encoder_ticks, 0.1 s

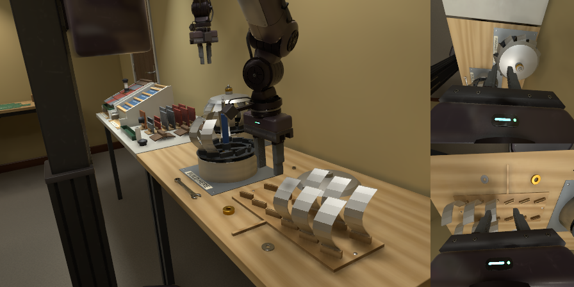R joints 83 89 -122 123 -53 -21 114, 288 -351 920, 5 2 -100, -5 100 2, 48. L joints 130 53 -138 95 -74 21 35, 495 357 1132, 0 0 -100, 100 0 0, 22. Torso joints 868. Base. Camera -114 -897 1183, 42 86 -29, 88 -46 -8
2994,3058,660,3453,1449,1811,3350,48,3523,2652,481,3133,1209,2292,2450,22,868,0,0,2048

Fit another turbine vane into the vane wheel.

2982,3095,665,3416,1474,1835,3306,48,3523,2652,481,3132,1209,2292,2450,22,868,0,0,2048
